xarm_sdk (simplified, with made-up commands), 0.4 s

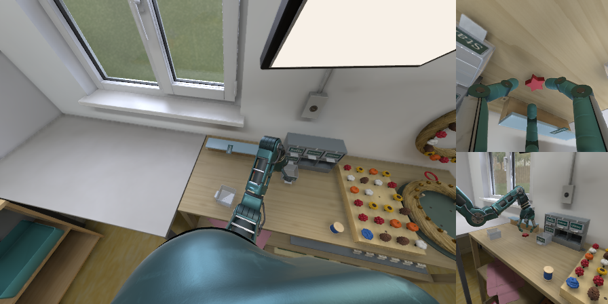R 433 -337 70, 26 8 -96, 34 93 17, 53, tips 0 -35 152, 30 17 153, -30 18 152. Base. Camera 101 -26 732, 59 -21 -78, -33 -94 0
arm.set_servo_cartesian([433.2, -336.6, 70.3, 170.2, 12.2, 157.9])
arm.set_gripper_position(308)
arm.move_thumb(0.0, -35.3, 152.4)
arm.move_index(30.1, 17.4, 152.6)
arm.move_middle(-30.4, 17.5, 152.0)
base.move(0.0, 0.0, 0.0)

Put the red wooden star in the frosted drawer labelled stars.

arm.set_servo_cartesian([452.0, -326.4, 67.7, 179.0, 1.4, 172.2])
arm.set_gripper_position(307)
arm.move_thumb(0.0, -35.3, 152.3)
arm.move_index(30.5, 17.8, 152.3)
base.move(-0.2, 0.0, 0.0)
